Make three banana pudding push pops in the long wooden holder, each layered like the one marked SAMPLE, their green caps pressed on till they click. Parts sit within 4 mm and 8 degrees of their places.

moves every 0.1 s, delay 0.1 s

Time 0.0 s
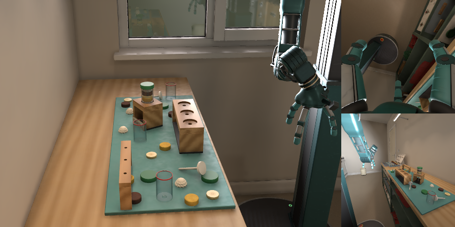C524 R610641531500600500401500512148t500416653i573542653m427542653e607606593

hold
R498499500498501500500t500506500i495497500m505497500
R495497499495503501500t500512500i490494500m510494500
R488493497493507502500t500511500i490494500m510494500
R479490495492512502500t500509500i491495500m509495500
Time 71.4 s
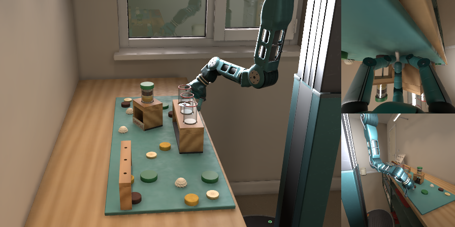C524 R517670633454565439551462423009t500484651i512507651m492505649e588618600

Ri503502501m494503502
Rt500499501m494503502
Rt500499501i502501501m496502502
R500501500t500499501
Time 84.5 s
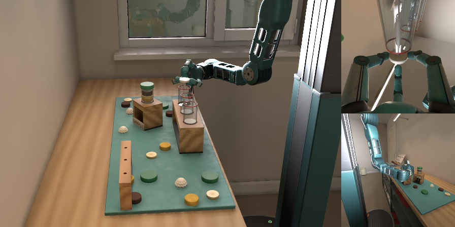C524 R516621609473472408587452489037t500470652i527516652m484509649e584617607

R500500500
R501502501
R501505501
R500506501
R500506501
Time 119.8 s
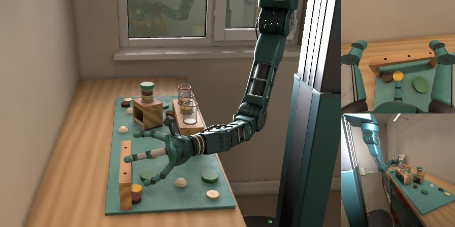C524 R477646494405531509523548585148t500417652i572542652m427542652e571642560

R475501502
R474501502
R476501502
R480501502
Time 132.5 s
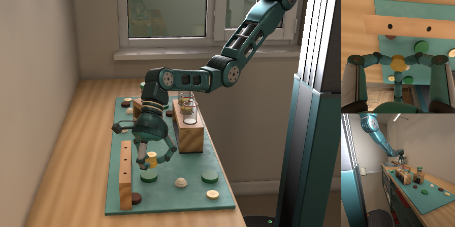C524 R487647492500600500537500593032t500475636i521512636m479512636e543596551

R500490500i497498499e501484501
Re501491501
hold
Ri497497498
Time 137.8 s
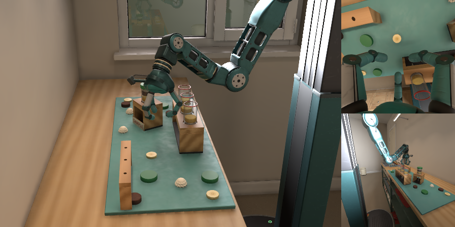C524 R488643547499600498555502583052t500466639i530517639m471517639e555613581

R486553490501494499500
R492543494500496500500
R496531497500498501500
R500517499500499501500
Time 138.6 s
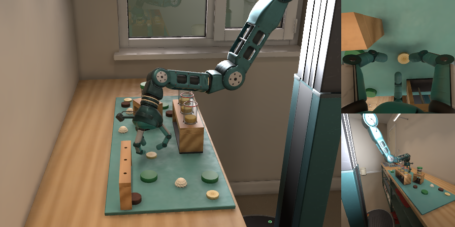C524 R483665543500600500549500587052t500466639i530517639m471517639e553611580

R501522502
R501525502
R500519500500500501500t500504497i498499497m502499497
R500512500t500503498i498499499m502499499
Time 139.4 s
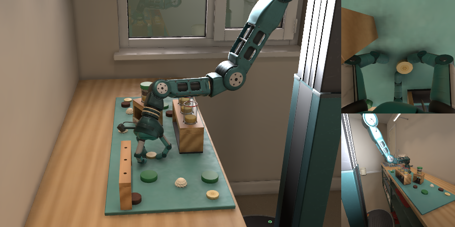C524 R483675544499600500549500587045t500469637i527516637m474515637e554612580

Rt500503498i496498497m504498498
Rt500503498i496497497m504497498
hold
hold
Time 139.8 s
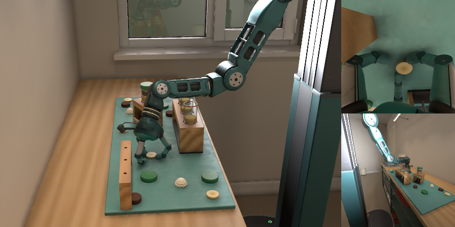C524 R483676544500600500549500587041t500472635i525515635m475514635e554612580

R499485500
R499470501
R497460508500503500500
R497458519499506500500
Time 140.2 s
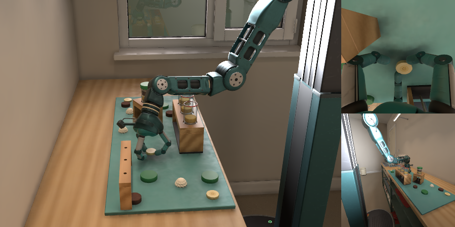C524 R483668544499600500549501587039t500472635i525514635m476514635e554612581

R498455534499510501500
R500455547500514501500
R505457555500516501500
R510459558500518501500
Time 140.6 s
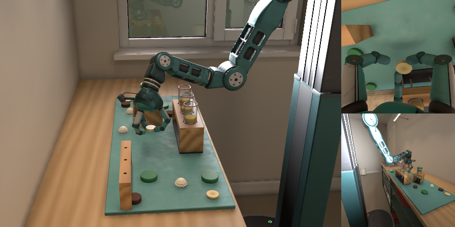C524 R482649559497600499562503578039t500472635i524514635m476514635e557614587

R517462558500519501500
R523464557500520501500
R529468556500521501500
R534470554501522501500
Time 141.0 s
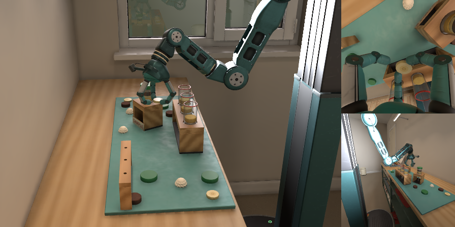C524 R490633583494600498581506558039t500472635i524514635m476514635e562616594

R539474548501522500500
R540478542500521499500
R534487532500517497500
R526497522500513495500
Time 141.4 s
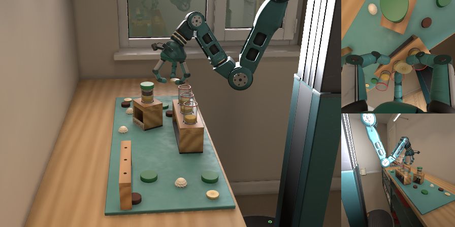C524 R506623602492600500595507532038t500472635i524514635m476514635e568618599

R515508511500507494500
R506516504500503495500
R501513501
R500505500500500498500
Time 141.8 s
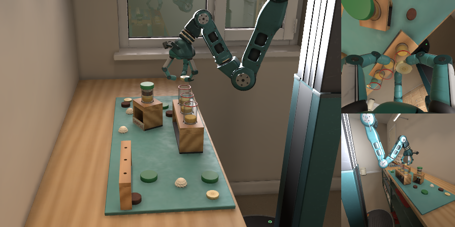C524 R512627606499600500597501523038t500472635i524514635m476514635e571619599

hold
hold
R499505501501500501500
R499510501
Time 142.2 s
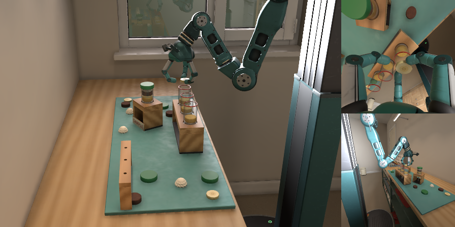C524 R512627606500600500597500523038t500472635i524514635m476514635e572619599

R500512501
R500509500i498499499
R500506500t500499501i499500500m501500500
Rt500497501i502501501m498501501
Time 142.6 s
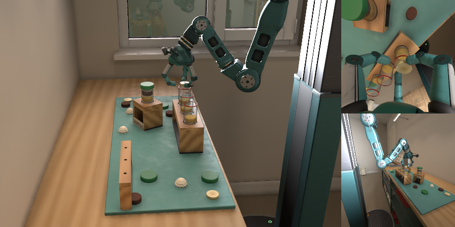C524 R512632606500600500597500523038t500472635i524514635m476514635e575620598

Rt500495502i504502502m495503502
Ri504503502
hold
hold
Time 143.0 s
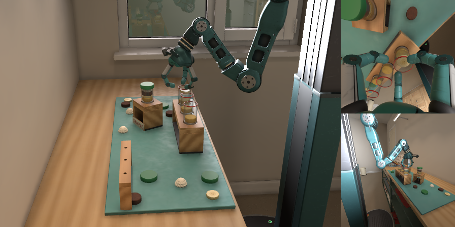C524 R512632606500600500597500523047t500468637i527516637m472516637e575620598

hold
R499487500500500501500t500499501i502501502m499501502
R498475498501498503500
R493475491502492503500
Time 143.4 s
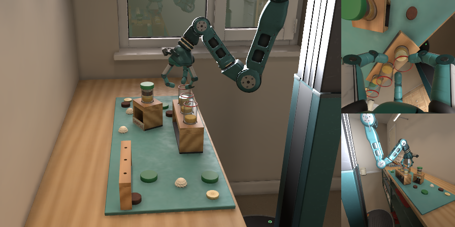C524 R511629606498600501597502523050t500467638i529517638m471517638e572619599

R487485482503485501500t500499501
R479496471504476499500
R474505461505470498500
R475512453505467497500
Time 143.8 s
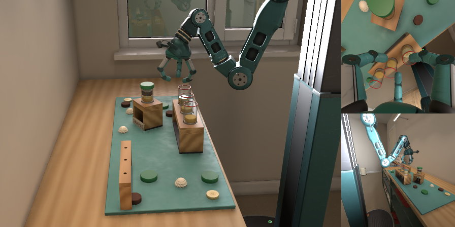C524 R505624598497600505588501547052t500466639i530517639m470517639e563617597

R477515448505465497500
R481517444504465497500
R485518441503465497500
R491520438502466497500
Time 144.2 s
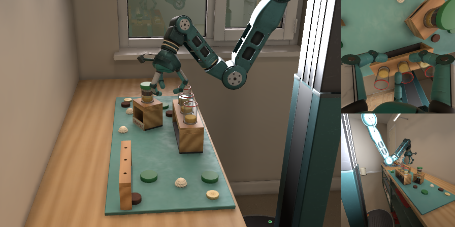C524 R496630576498599511555492583052t500466639i530517639m471517639e556614588

R496522436502466498500
R502522434501466498500
R508522434500466498500
R514522435499467498500
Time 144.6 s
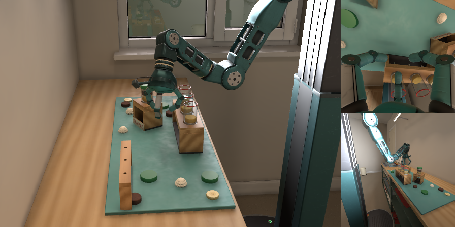C524 R494639549496599513508487599052t500466639i530517639m471517639e552610577

R519523437498469498500
R525523439498470497500
R529522441498471497500
R535521443497471497500
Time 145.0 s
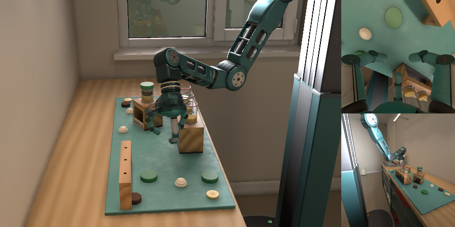C524 R502648523494599510464489593052t500466639i530517639m471517639e553607566

R539521446496472497500
R544521450496473496500
R546520454497474496500
R546519461497477497500
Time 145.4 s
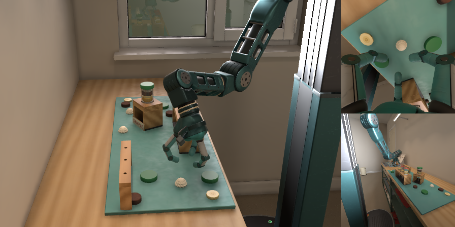C524 R519657501496600504430494571052t500466639i530517639m471517639e556604555

R542517468497480497500
R532515478497485497500
R521512486498490498500
R511507494
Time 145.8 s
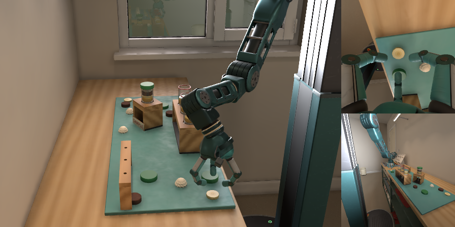C524 R534664488499600501414499551052t500466639i530517639m471517639e560602549

hold
hold
R500500501500500499500
hold
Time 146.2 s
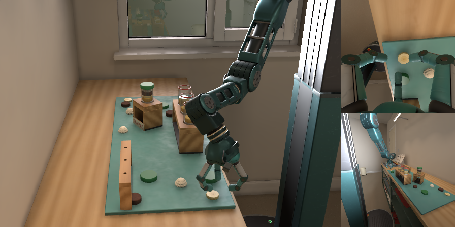C524 R536665487500600500413500549052t500466639i530517639m471517639e560602549

hold
hold
hold
R499500500
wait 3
R499511501
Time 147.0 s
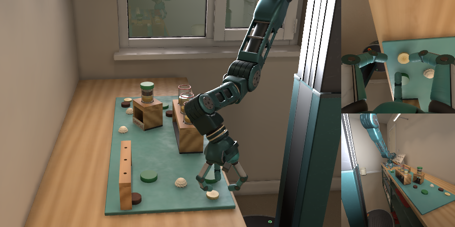C524 R536665487500600500413500549052t500466639i530517639m471517639e560602549

R498521502500500501500
R499524502
R499519500t500503498i497498498m502499498
R500513499t500503499i497498499m502499499
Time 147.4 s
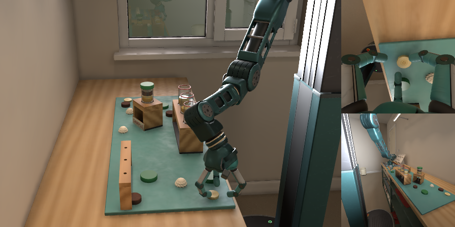C524 R536673488500600500413500549052t500466639i530517639m471517639e559600548

R500507500t500504498i495497498m505497498
R500503500t500501500i501500500m500500499
Ri498499499m502499499
Rt500502499i496498497m504497497
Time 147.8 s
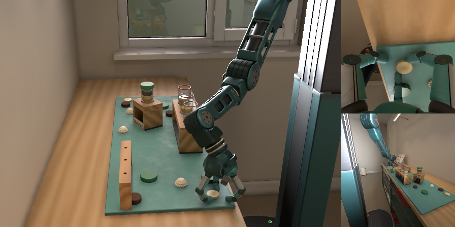C524 R536675487500600500413500549045t500469637i526515637m473515637e558600547

Rt500503498i495497497m506497497
Rt500504497i495497497
Rt500504499i494497498m506496498
hold
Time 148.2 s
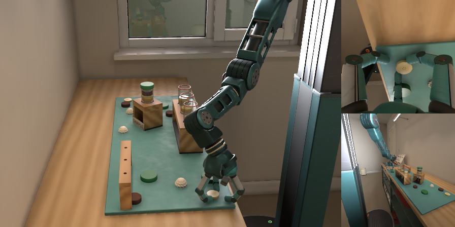C524 R535676487500600500413500549040t500473635i525514636m475514636e558600547

hold
Rt500498502i500500501m500500501
R499498500
R496493502500502500500t500498501
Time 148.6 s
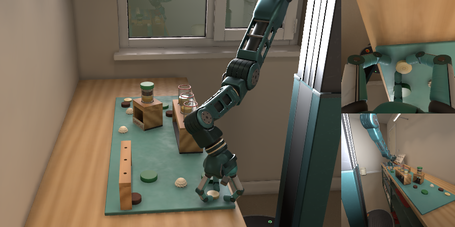C524 R535676487500600500413500549038t500474636i524514637m476514637e558600547

R488486506500505501500
R473479514501512502500
R459473523501519504500i499499499m501500499
R451470531501524504500
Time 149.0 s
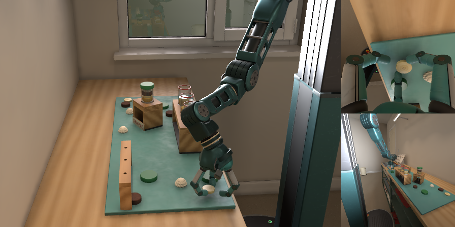C524 R528669491497600501419497559040t500472636i525514637m475514637e557603553

R451469538501526504500
R454468542501527504500
R459468546501528504500
R464467550501529504500
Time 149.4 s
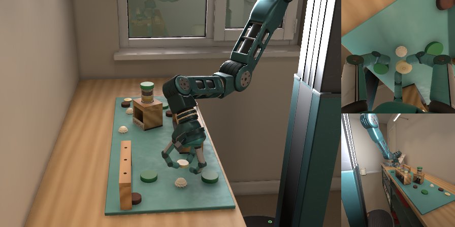C524 R508656508493600503447493584040t500472636i524514637m475514637e554606563

R469467553500529504500
R475467556499530503500m501499499
R480467559499532503500
R486467561498533502500
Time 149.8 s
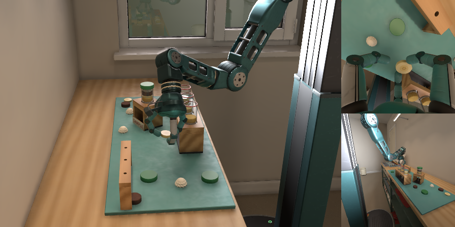C524 R496642530490599506488493599040t500472636i524514637m475514636e553610574

R493468562497533502500m502499500
R500469562496534502500
R507471561495534502500i498499499
R514473559495535502500
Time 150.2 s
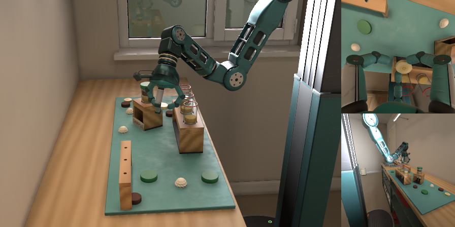C524 R494628556490599504536500593039t500472636i525514637m476514637e556614585

R521477555494534501500
R527484548494532500500
R530493540495528497500
R530506527498519493500
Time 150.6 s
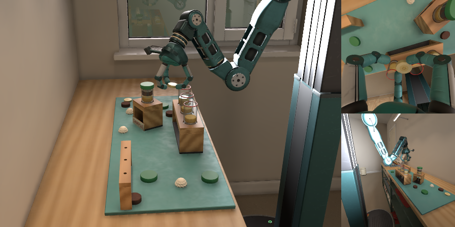C524 R504620578489599500574508566039t500472636i524514636m476514637e564617592

R525516515500511491500i498499500
R516520506501504492500
R508517502
R503510500501500498500m501499499
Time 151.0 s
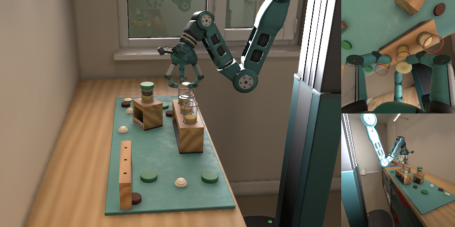C524 R513626584499600499584501555039t500472636i524514637m476514637e571619594

hold
R499500500
Ri499499499
R500502500
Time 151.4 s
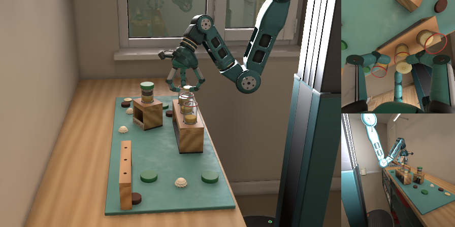C524 R514627584500600500584500555039t500472636i524514637m476514636e571619593

R500506500
R500511500501499500500
R500511500
R500509500t500496500i502501499m498501499
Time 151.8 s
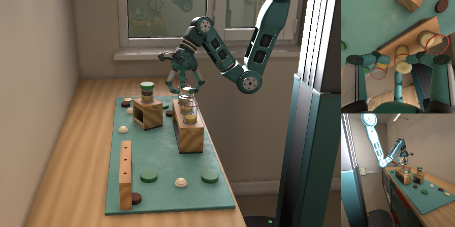C524 R514630584500600501583499555039t500472636i524514637m476514636e574620593

R500505500t500495501i504502500m496502500
Ri505503500m496503500
Ri503502501m497502501
hold
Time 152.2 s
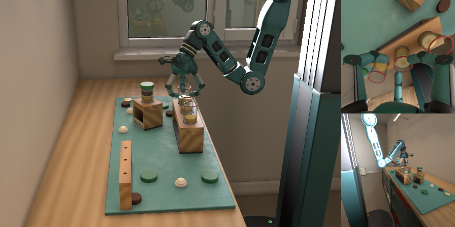C524 R514632584500600501583499555048t500468637i528516636m472516636e575620593

hold
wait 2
R501500500
hold
hold
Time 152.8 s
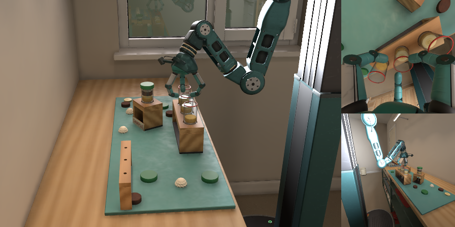C524 R514632584500600501583500555049t500467637i529517637m471517637e576620593

hold
R499491500499500501500t500499501i501501502m499501502
R495483502499501502500
R479483508500502502500
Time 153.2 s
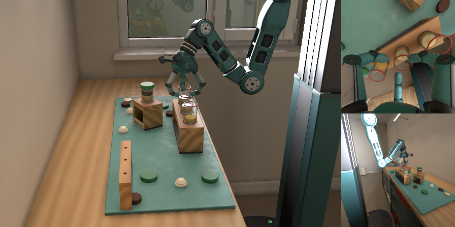C524 R513629584499600500583501555051t500467638i530517638m470517638e573620593

R462489516500504502500t500499501
R448493526500505501500
R441494534500506500500
R440494540500506500500
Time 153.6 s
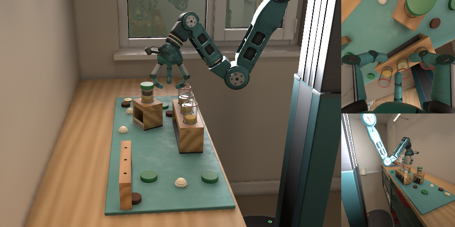C524 R494625594498600500587502549052t500466639i530517639m470517639e557614597

R443493544500507501500
R447492549500507501500
R451491553500508501500
R456489557500508501500
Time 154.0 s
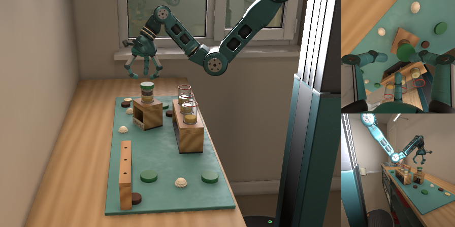C524 R472622614499600499592502540052t500466639i530517639m470517639e541603607

R461488560501508501500
R467487563501508501500
R473486565500508500500
R480486568500509500500
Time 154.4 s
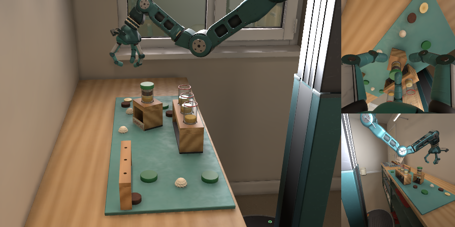C524 R458617640499600499596501529052t500466639i530517639m470517639e530587621

R487486569501509500500
R494488565501508501500
R499491556501507501500
R502498541501506500500
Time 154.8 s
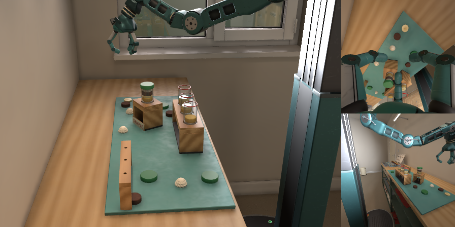C524 R455612666500600499598501518052t500466639i530517639m470517639e526571635

R503503526501504500500
R502504512
R500502504
hold
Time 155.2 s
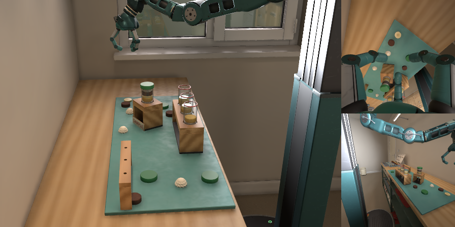C524 R456613673500600500599500515052t500466639i530517639m470517639e527567639

hold
hold
R500503500
R500507499e500508500
R500513499e500515500
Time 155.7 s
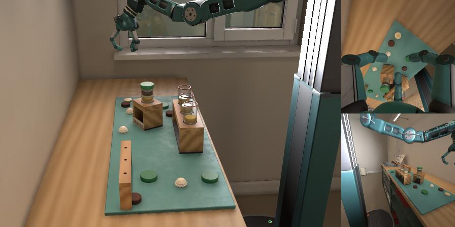C524 R456614673500600500599500514052t500466639i530517639m470517639e527568639

R500519499e500521500
R500523500e500522500
R500527500e501523500
R500526500e501522500
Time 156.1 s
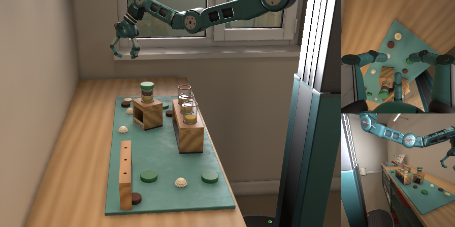C524 R456624673500600500599500515052t500466639i530517639m470517639e527577639

R500522500e500521500
R500521500e500522500
R500522500e500522500
R500521500e500522500
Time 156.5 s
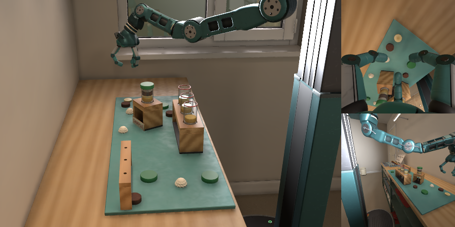C524 R456633673500600500599500514052t500466639i530517639m470517639e527586639

R500521500e500522500
R500521500e500522500
R501522500e500522500
R500521500e500521500
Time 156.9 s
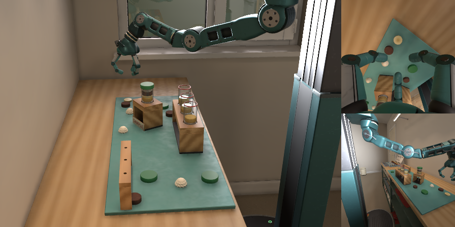C524 R456642673500600500599500515052t500466639i530517639m470517639e527595639

R500521500e500522500
R500522500e500523500
R500522500e500523500
R500523500e500523500
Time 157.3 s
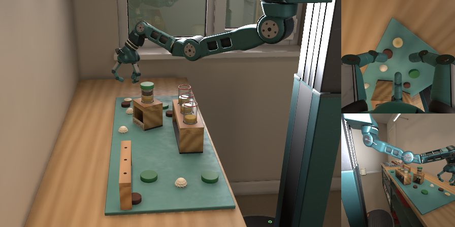C524 R456651673500600500599500515052t500466639i530517639m470517639e527605639

R500524500e500523500
R500523500e500523500
R500521500e500523500
R500518500e500522500
